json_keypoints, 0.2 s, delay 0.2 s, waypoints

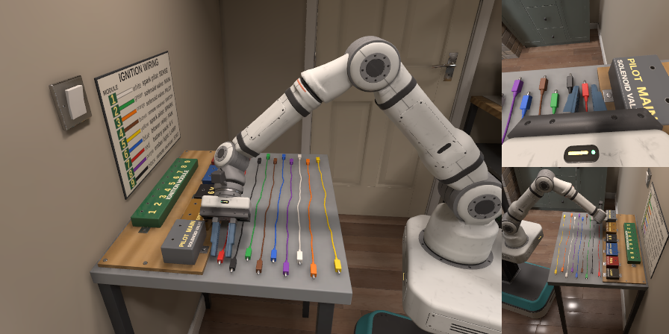R 564 318 865, -19 73 -65, 97 26 1, 22. Base. Camera 279 785 1350, 36 -81 -46, -92 -39 -4
{"arm": {"points": [586.8, 230.1, 943.6, 543.5, 312.8, 865.3, 583.6, 323.7, 865.6]}, "base": [0.0, 0.0, 0.000]}

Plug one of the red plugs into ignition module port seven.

{"arm": {"points": [586.0, 230.8, 940.4, 553.0, 316.2, 862.2, 572.7, 321.6, 862.3]}}
